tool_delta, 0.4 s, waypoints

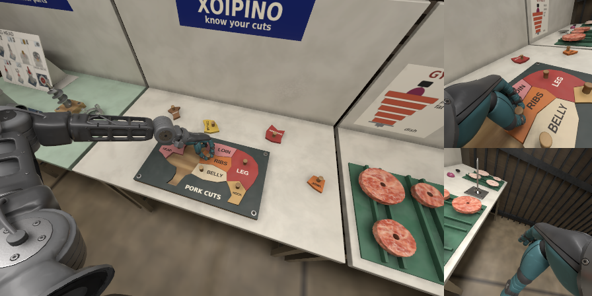R 420 398 -194, 1 98 20, 85 9 -52, 96, tips 15 -12 123, 21 106 124, 4 106 125, -13 107 122. L -58 601 386, 28 92 -29, -74 2 -67, 9, tips 15 -33 124, 24 -57 125, 7 -58 125, -10 -42 56. Base. Head 43 55. Camera 645, 0 82 58, 100 0 0

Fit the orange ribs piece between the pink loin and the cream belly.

R500500500 L504500485501500500524t500516500i501482500m500483500r500501503 B500500500
